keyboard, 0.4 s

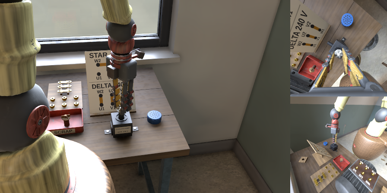R -53 598 783, 0 100 0, 75 0 -66, 29. Base. Camera 718, 3 58 81, 100 -5 0

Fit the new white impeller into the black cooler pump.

> f9 x10
